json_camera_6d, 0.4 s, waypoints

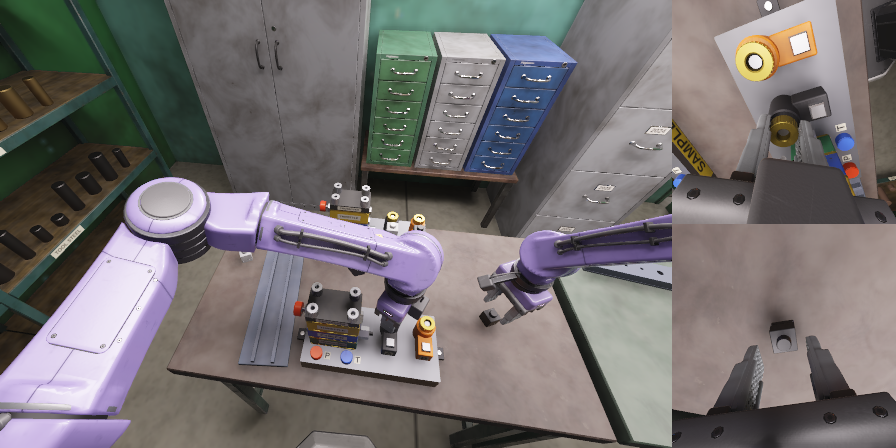R 373 192 641, 0 67 74, -31 -71 64, 46. L 116 192 575, 0 67 75, -60 59 -53, 29. Base. Camera 671, 0 -67 -74
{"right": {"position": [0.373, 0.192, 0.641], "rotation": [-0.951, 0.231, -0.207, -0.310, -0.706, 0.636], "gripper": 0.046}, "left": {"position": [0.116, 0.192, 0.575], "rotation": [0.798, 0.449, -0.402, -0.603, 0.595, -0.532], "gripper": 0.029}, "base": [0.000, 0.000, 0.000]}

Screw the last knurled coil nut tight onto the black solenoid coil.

{"right": {"position": [0.373, 0.192, 0.641], "rotation": [-0.951, 0.232, -0.206, -0.310, -0.706, 0.636], "gripper": 0.046}, "left": {"position": [0.116, 0.192, 0.575], "rotation": [-0.128, 0.739, -0.662, -0.992, -0.094, 0.087], "gripper": 0.000}, "base": [0.000, 0.000, 0.000]}
